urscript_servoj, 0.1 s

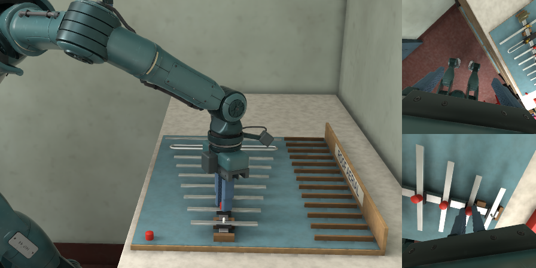R joints 27 100 -59 92 -81 58 6, 294 -588 55, 0 0 -100, -24 -97 0, 15. L joints 110 14 -81 101 -68 99 -90, 352 -10 337, 0 0 -100, 0 -100 0, 110. Torso joints 387. Base. Camera -374 -1314 564, 60 72 -34, 77 -64 0
servoj([0.4676, 1.7428, -1.0296, 1.6126, -1.4125, 1.0198, 0.1114]) # right
rq_move(221) # right
servoj([1.9246, 0.2467, -1.4189, 1.7664, -1.1831, 1.7267, -1.5644]) # left
rq_move(0) # left
set_torso([0.387])
set_base([0.000, 0.000, 0.0000])

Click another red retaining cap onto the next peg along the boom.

servoj([0.4668, 1.7456, -1.0313, 1.6169, -1.4121, 1.0170, 0.1133]) # right
rq_move(186) # right
set_base([0.000, 0.000, 0.0001])
